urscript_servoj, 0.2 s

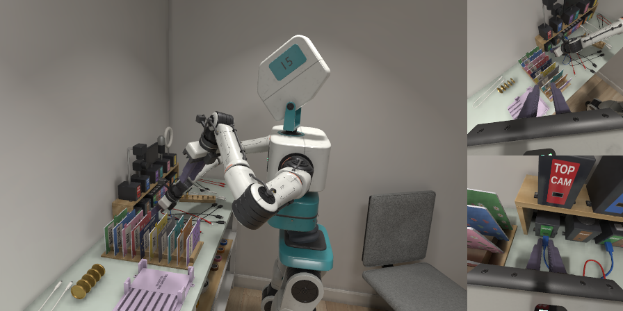R joints 74 15 -103 70 33 -55 84, 683 -79 33, 69 -2 -72, -3 -100 0, 15. L joints 97 72 -59 130 101 -85 27, 408 212 370, 47 -33 -82, -57 -82 0, 30. Torso joints 394. Base. Camera 128 1218 767, 12 -95 -29, -99 -14 5
servoj([1.2981, 0.2554, -1.8060, 1.2185, 0.5824, -0.9520, 1.4697]) # right
rq_move(225) # right
servoj([1.6864, 1.2575, -1.0291, 2.2739, 1.7583, -1.4867, 0.4739]) # left
rq_move(195) # left
set_torso([0.394])
set_base([0.000, 0.000, 0.0000])

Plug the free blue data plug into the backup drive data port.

servoj([1.2910, 0.2357, -1.8032, 1.1658, 0.5806, -0.9264, 1.4533]) # right
rq_move(255) # right
servoj([1.6835, 1.2543, -1.0322, 2.2681, 1.7548, -1.4854, 0.4704]) # left
set_base([0.000, 0.000, -0.0003])
